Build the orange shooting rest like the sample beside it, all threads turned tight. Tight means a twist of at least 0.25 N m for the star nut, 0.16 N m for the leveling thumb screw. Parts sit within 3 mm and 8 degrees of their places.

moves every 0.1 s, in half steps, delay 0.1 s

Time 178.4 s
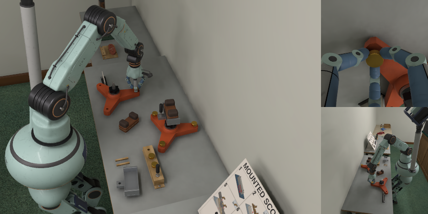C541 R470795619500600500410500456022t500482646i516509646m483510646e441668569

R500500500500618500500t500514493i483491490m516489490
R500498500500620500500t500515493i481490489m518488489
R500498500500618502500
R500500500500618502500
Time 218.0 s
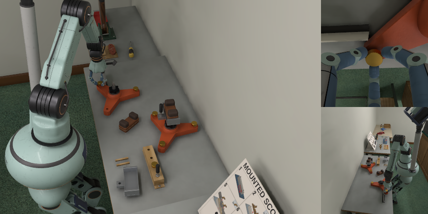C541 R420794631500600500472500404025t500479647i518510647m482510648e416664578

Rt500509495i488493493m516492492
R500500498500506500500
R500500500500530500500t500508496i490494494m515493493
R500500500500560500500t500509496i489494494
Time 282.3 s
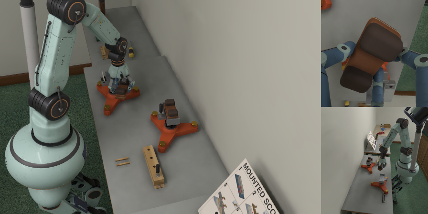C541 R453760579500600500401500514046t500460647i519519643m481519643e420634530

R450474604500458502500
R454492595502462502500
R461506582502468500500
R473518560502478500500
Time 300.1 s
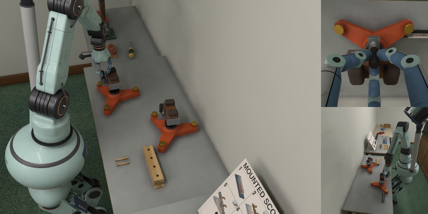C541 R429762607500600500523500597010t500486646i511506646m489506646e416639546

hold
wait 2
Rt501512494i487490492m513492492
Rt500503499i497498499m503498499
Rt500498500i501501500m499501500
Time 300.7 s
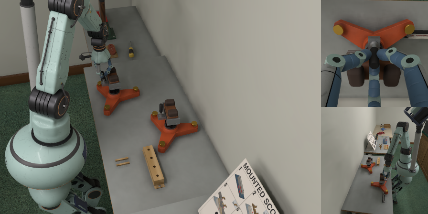C541 R429763607500600500523500597010t500486646i512506646m489506646e416639547

Rt500497500i503502500m497502500
Rt500494499i506503499m494503499
Rt500493500i507504500m493504500
Rt500496500i505503500
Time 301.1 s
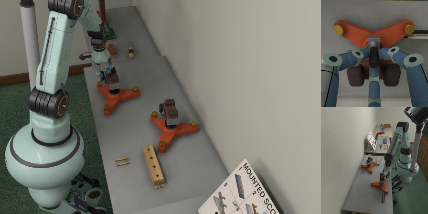C541 R429763607500600500523500597020t500481646i516509646m485508646e416639547

hold
Rm499501500
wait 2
R500488500
R500476500t500493500i505503500m495503500
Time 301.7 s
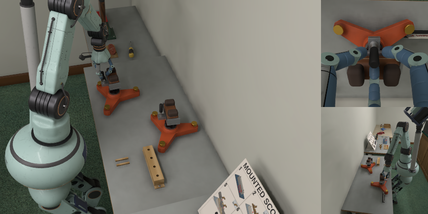C541 R429763607500600500523500597028t500478646i519511647m481511646e416639547

R500462500t500484500i513508500m486508500
R498454498
R490448488500496500500
R480448479500494500500
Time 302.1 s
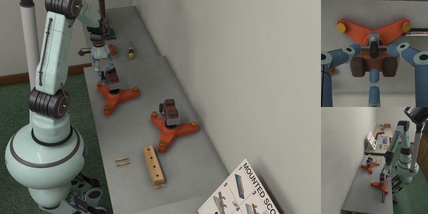C541 R429755607500600500523500597052t500465646i529517647m471517646e414637542

R481464482
R493486493498498500500
hold
hold
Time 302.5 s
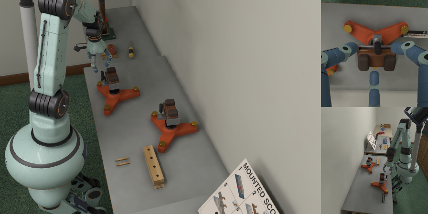C541 R426748604500600500520500598059t500462646i532519647m467519646e412634536

hold
hold
R511500496500504500500
R524500493500508500500
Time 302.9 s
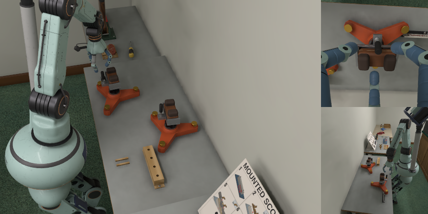C541 R426748604500600500520500598059t500462646i532519647m467519646e412634536

R539500488502512500500
R555498481500514500500
R569494471500520500500
R576492467500524500500
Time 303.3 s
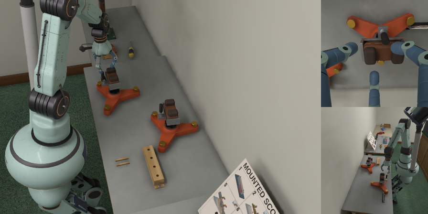C541 R435748601500600500528500596059t500462646i532519647m467519646e414634534

R580490459500526500500
R581488453498526500500
R580484449498526498500
R576482448500524498500
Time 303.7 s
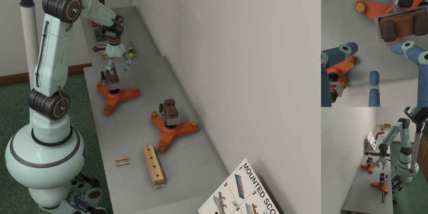C541 R452746593499600500546500589059t500462646i532519647m467519646e417634530

R571480445500524498500
R564478446498524500500
R555480452498520500500
R543482458498516498500
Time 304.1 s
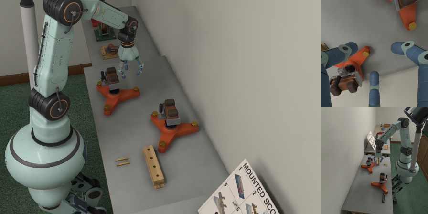C541 R467741581499600500561500579059t500462646i532519647m467519646e419633526

R531486470498512498500
R521490480500508500500
R510496490500504500500
hold
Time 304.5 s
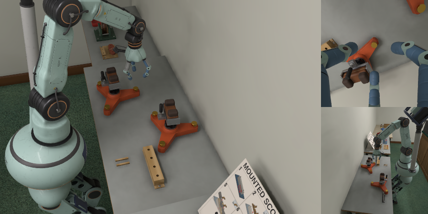C541 R474738574500600500568500573059t500462646i532519647m467519646e419633523

hold
hold
hold
hold
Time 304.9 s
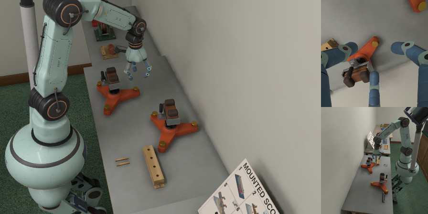C541 R475738574500600500569500573059t500462646i532519647m467519646e419632523

hold
hold
hold
hold
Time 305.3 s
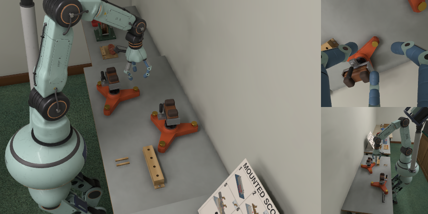C541 R475738574500600500569500573059t500462646i532519647m467519646e419632523

hold
hold
hold
hold
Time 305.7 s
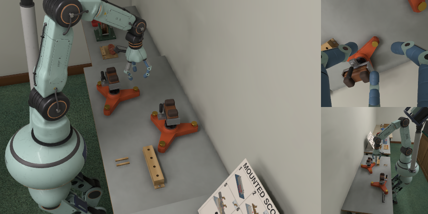C541 R475738574500600500569500573059t500462646i532519647m467519646e419632523

done
